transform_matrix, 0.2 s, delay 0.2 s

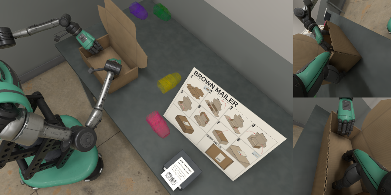R 503 -58 836, 1 1 -100, 47 88 1, 85, tips 16 -6 124, 21 96 125, 5 94 124, -13 97 122, -28 97 106. L 509 135 843, 42 0 -91, 0 100 0, 4, tips 12 -38 123, 20 -56 124, 4 -57 124, -12 -57 121, -27 -85 110. Base. Camera 212 -692 1794, 32 37 -87, 78 -62 2
right matrix: -0.884 0.468 0.014 0.503 0.468 0.884 0.007 -0.058 -0.010 0.013 -1.000 0.836; gripper: 0.085; thumb: 0.016 -0.006 0.124; index: 0.021 0.096 0.125; middle: 0.005 0.094 0.124; ring: -0.013 0.097 0.122; little: -0.028 0.097 0.106
left matrix: -0.909 0.001 0.416 0.509 0.002 1.000 0.001 0.135 -0.416 0.002 -0.909 0.843; gripper: 0.004; thumb: 0.012 -0.038 0.123; index: 0.020 -0.056 0.124; middle: 0.004 -0.057 0.124; ring: -0.012 -0.057 0.121; little: -0.027 -0.085 0.110
base: 0.000 0.000 0.000

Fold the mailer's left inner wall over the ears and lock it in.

right matrix: -0.884 0.468 0.002 0.504 0.468 0.884 0.003 -0.060 -0.001 0.003 -1.000 0.823; gripper: 0.083; thumb: 0.015 -0.002 0.125; middle: 0.004 0.097 0.125; ring: -0.012 0.097 0.122; little: -0.028 0.098 0.105
left matrix: -0.909 0.001 0.416 0.511 0.002 1.000 0.001 0.134 -0.416 0.002 -0.909 0.842; gripper: 0.000; thumb: 0.019 -0.069 0.107; index: 0.020 -0.042 0.117; middle: 0.005 -0.049 0.120; ring: -0.012 -0.053 0.119
